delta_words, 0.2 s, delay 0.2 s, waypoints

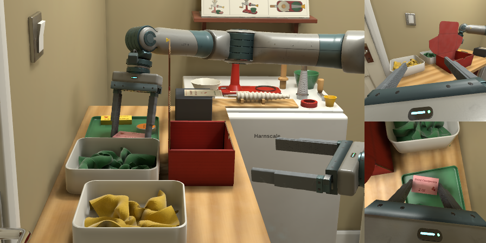R -130 520 1532, -10 93 -35, -96 0 28, 84. L 171 404 1063, -89 7 45, 44 -11 89, 128. Base. Camera 544, 0 30 95, 100 -1 0

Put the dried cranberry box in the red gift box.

R right 18 up 79 away 27 cw 5 close 2 L right 0 tipaway 0
